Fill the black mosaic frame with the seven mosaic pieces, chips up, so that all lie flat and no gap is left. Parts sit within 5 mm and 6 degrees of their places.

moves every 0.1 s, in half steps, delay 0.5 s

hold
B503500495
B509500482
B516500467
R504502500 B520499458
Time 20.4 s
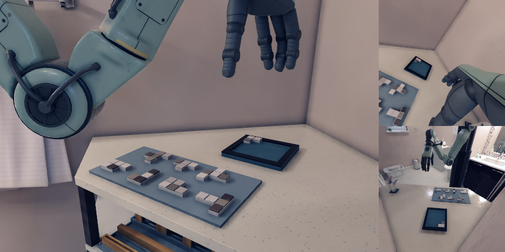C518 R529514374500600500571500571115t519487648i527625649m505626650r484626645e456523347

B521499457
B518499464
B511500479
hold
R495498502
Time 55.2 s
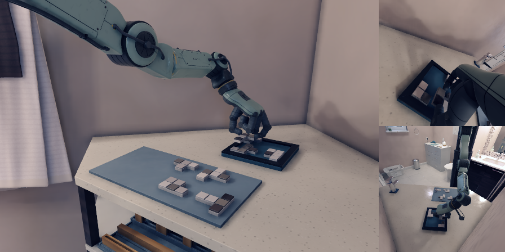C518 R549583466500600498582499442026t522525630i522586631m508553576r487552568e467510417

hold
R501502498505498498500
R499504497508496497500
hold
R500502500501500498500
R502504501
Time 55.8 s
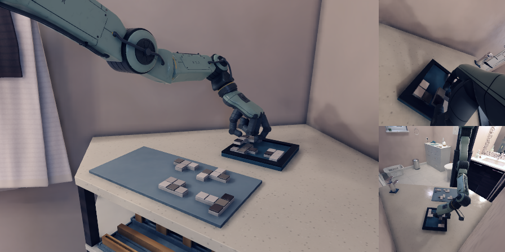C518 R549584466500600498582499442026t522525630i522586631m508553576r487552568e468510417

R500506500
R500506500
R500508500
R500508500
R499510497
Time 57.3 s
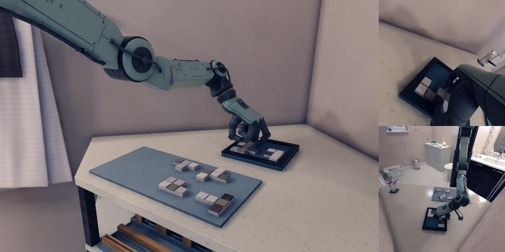C518 R549588466502600502582500443026t522525630i522586631m508553576r487552568e466514414

R500500500t500498500i500502500
Rt500497500i500503500
Rt500499500m500499504r500499503
Rt500500499m500500507r500498506
R500498500t500501499m500499508r500499506
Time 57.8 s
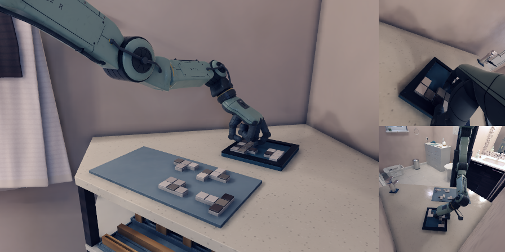C518 R549588466502600502582500443027t522524630i522587631m508553576r487552569e466514414

R500496500m500500507r500499506
R500488500m500500506r500499505
R499478497i500499499m500500504r500499504
R496474490500494500500t500504500i500496499
R492474482500488500500t500507500i500493500
R489478474500486500500t500510500i501491500
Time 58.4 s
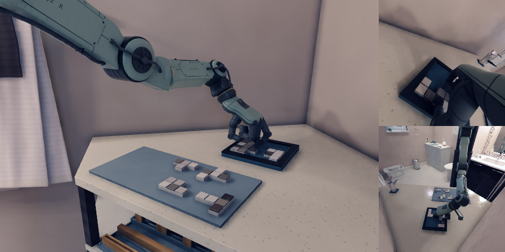C518 R549588466502600502582500443030t522522629i522590631m508552584r487550575e466514414

R484486464500482500500t500500499i500498500
R480494458498478499500t500496500i500499500
R479496455498476499500t500499500i500497500
R478496452499474502500t500503500
R476500443499468502500t500504500
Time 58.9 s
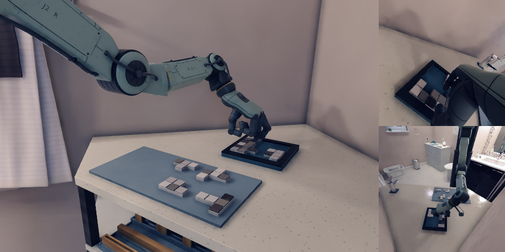C518 R548582463502600502586500448022t522528629i522584630m508552589r487549580e463521410

R472500435498464499500t500504500i500499500
R470500430498462499500t500504500
R464502423499458502500t500502499i500496499r500500499
R460502413499454502500t500499500i500499500r500499500
R458502406498448499500t500499500
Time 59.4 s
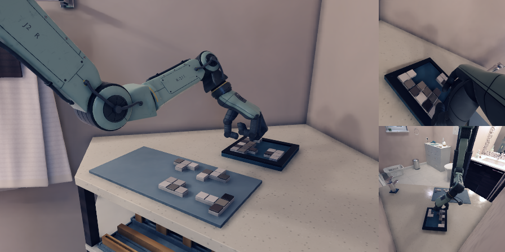C518 R543580451501600502595500469017t522530628i523579630m508552589r487549580e455537396

R456500400498446499500t500501501i500502501r500500501
R456500400499446502500
R457502403499446502500t500501500i500501500
R459504404497448501500
R458504406497448503500
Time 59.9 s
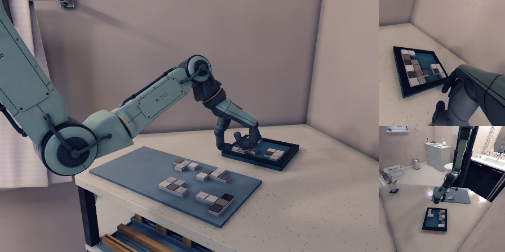C518 R533580426501600501599499515013t522532628i523577630m508552589r487548580e438554369

R459506408499450504500
R465514417499454502500
R471522432499462502500
R481524456499476504500
R490522477499488504500
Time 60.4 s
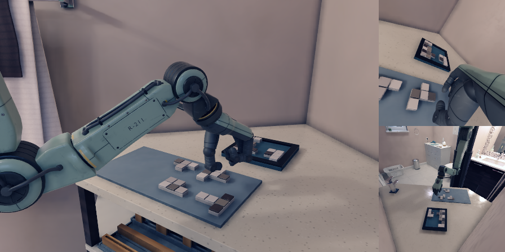C518 R521580399501600500579499561013t522534629i523579630m508552589r487548580e425558354

R497516490
R501508498497498501500
R500502500
hold
hold
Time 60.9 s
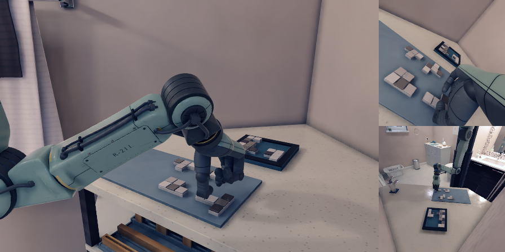C518 R515584384501600501559499581013t522534629i523579630m508552589r487548580e421559351

R500508500
R500514500
R500518500
R500518500t500502500i500498500
Rt500505500i500495500
R500500500
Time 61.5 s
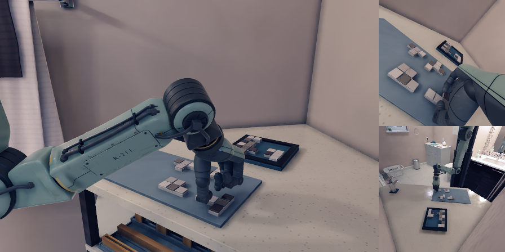C518 R515586383500600500557500582013t522534629i523579630m508552589r487548580e421559350

Rt500498500i501495500
Rt500499499i500498499r500500499
Rt501504497i501495497m500500498r500500497
Rt501504498i501497498m500500496r500500496
Rt501506498i501495498r500500496
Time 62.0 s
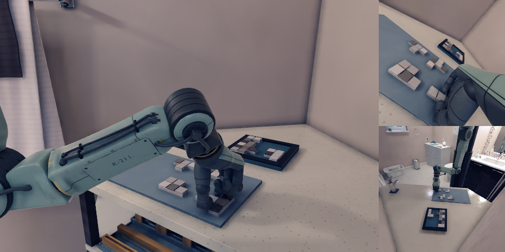C518 R515590383500600500557500582008t522537629i524576631m508552589r487548580e420559350

Rt500506498i501494498m500500496r500500496
Rt500507498m500500496
R500496500i501493497r500501497
R500494500t501508497i501492497m500501497
R502484501t501509496i501491496m500501497r500501498
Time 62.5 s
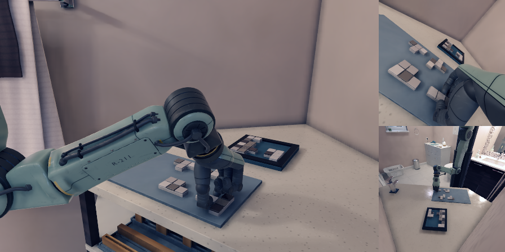C518 R515589383500600500557500582008t523536628i524574630m508552587r487548577e420559350

R503474503500502500500t501510496r500501498
R510468513500510500500t501511495i502490495m500500498r500501498
R517468526502520501500
R534472548500536500500t501512495i502489495m500501498r500501498
R546482568499548502500
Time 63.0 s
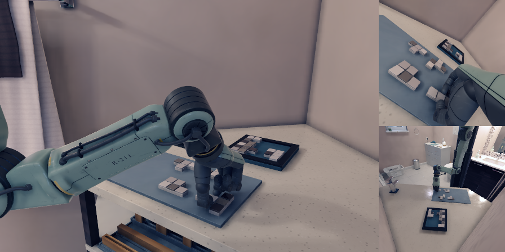C518 R515589383500600500557500582008t522536629i524574631m508552581r487549572e420559350

R552490579500556500500
R554496580500558500500
R554498580500558500500
R554500580499556497500
R554500580499558497500
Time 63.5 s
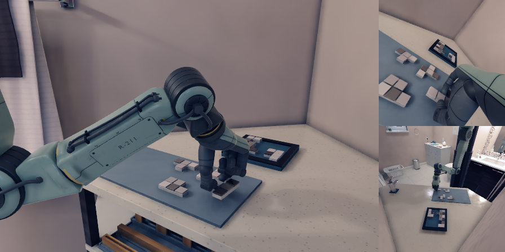C518 R520581391499600500573501568008t522536629i524573631m508554577r487551569e426558353

R555500583498560499500
R555498583498558499500
R550498574498552499500
R544500563498546499500
R541500560501544498500
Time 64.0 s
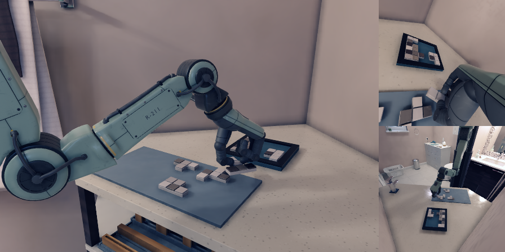C518 R534580413498600500598502521009t522536629i524573631m508554577r487551568e439554366

R537500554501538498500
R531504547498532499500
R529506542498530499500
R523508535500526500500
R516514524501518498500
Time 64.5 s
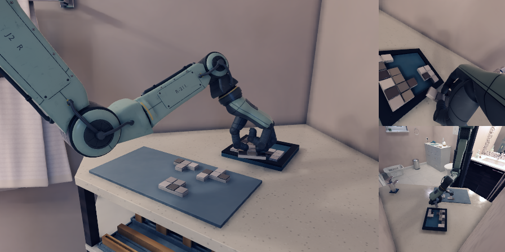C518 R548580434497600499596502471009t522536629i524573631m508554577r487551568e456541387

R509514515501510498500
R504508506500504500500
R501502503
R500502500
hold
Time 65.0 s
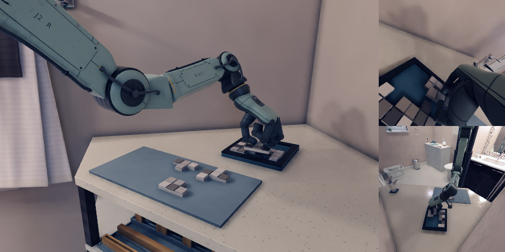C518 R555582445497600499583502445009t522536629i524573631m508554577r487551568e466526401

hold
hold
R500500500501502498500
R500502500501504498500
hold
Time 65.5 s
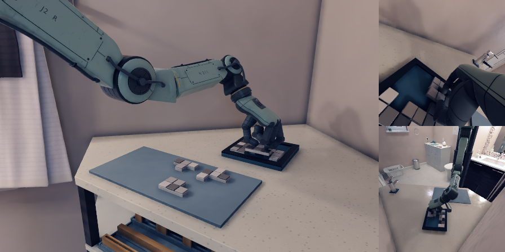C518 R556584447498600499581502442009t522536629i524573631m508554577r487551568e467524403

R500502500500502500500
R500504500
R500506500
R500506500
R500506500
R501506498
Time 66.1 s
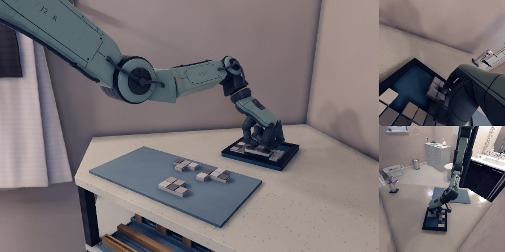C518 R556585447498600500580501441009t522536629i524573631m508554577r487551568e467524403

R501504498
R501502498
R500502500
hold
hold
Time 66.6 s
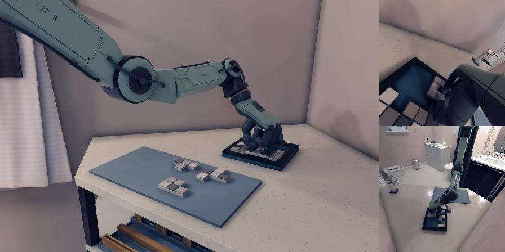C518 R556586447498600500580501440009t522536629i524573631m508554577r487551568e467524403

Rt501506497i501494497m500500499
R500500500t500499500i500499500m500501500
Ri500501500m500500501
Rt500499500m500500501
Rt500499500i500502500
Rt500498500i500502500
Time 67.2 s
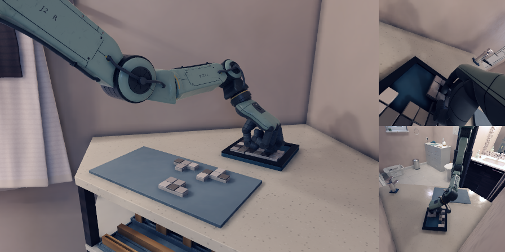C518 R556587447499600500580501440009t522536629i524573631m508554577r487551568e467524403

Rt500497500i499505500
Rt500499500
Ri499504500
hold
R500498500i500501501
R500496500
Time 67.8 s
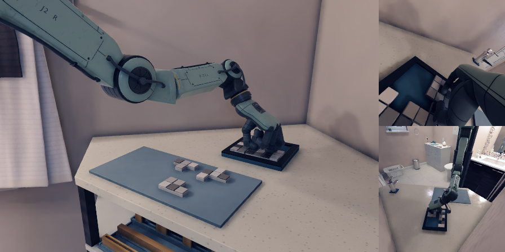C518 R556587447498600500580501440011t522534629i524575631m508554577r487551568e467524403

R498490499m500499503r500499503
R498482499i500499499m500499506r500499506
R491476494t501497499i500503499m500500507r500499506
R481472488t500493500i499506499m500500507r500499506
R462478476500498500500t500491501i499509500m500499506r500498505
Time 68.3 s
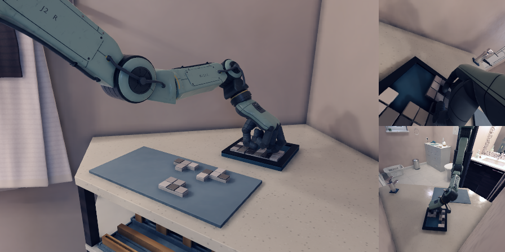C518 R556587447498600500580501440015t522533629i523580631m508554577r487551568e467524403

R445486465t500493501i499507500r500499504
R434496456t500496499
R425498450
R420502446
R412502441498500499500
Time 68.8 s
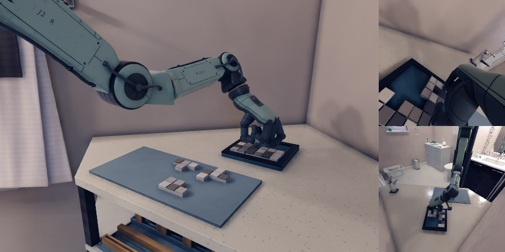C518 R552580444499600500581501441024t522527629i522586630m508553588r487549577e463530399

R404502438
R399502436
R399502434499498502500
R401502434
R401504434
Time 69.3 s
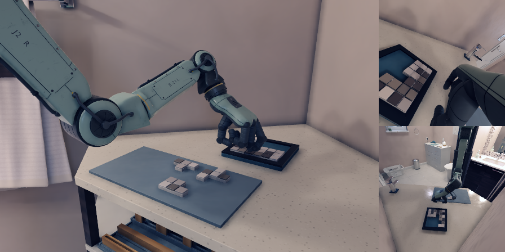C518 R531580430500600500581500441029t522523628i522590630m508552589r487549579e446546385

R409512442
R423520450
R444524462
R466524478
R485520490
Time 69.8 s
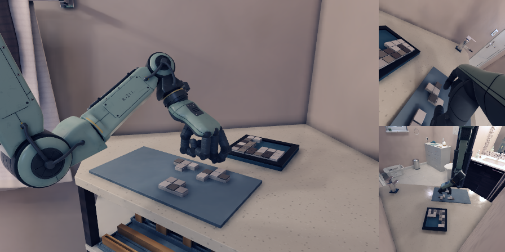C518 R507580413500600501582500442029t522523628i522590630m508552589r487549579e429556370

R496512499500500500500
hold
R500502500
hold
hold
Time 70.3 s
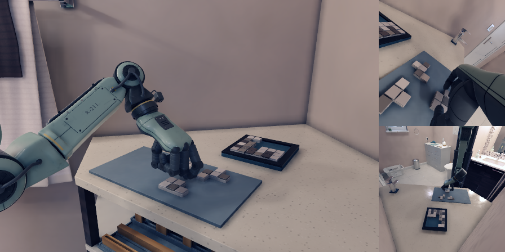C518 R492585403500600500581500442029t522523628i522590630m508552589r487549579e415559355

R500508500
R500516500500498500500
R501518498
R501516498t500501500i500499500
Rt500505500i500495500
R500500500i501495500
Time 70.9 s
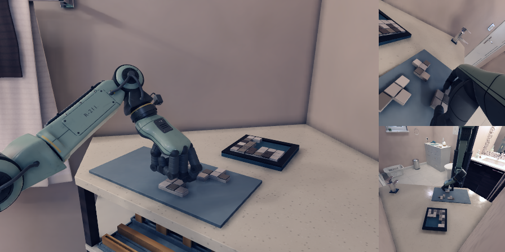C518 R492586403500600500581500442029t522523628i522590630m508552589r487549579e414559353

Rt499499500i500498500
Rt500503499i500496498m500500499r500500499
Rt501508498i501492497m500500496r500500496
Rt501512497i501490496
Ri502490496m500500496r500500496
